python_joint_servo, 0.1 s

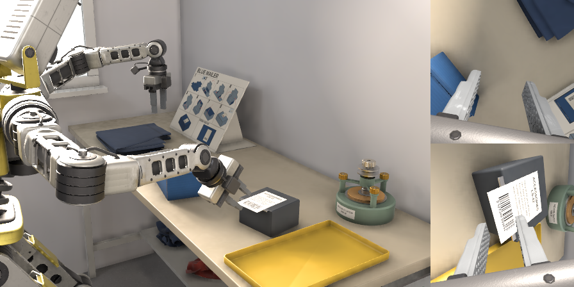R joints 88 85 -95 112 -105 38 -73, 504 -361 106, 69 21 -69, 66 21 72, 32. L joints 109 46 -97 78 102 -99 -18, 511 286 197, 0 0 -100, 77 64 0, 51. Torso joints 337. Base. Camera -28 -1355 612, 40 86 -31, 91 -42 0
right.servo_j([1.528, 1.476, -1.662, 1.947, -1.838, 0.664, -1.283])
right.gripper.move(0.032)
left.servo_j([1.894, 0.802, -1.698, 1.365, 1.773, -1.721, -0.314])
left.gripper.move(0.051)
torso.move(0.337)
base.move(0.000, 0.000, 0.000)

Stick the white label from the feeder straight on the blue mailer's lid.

right.servo_j([1.495, 1.413, -1.676, 1.886, -1.865, 0.623, -1.249])
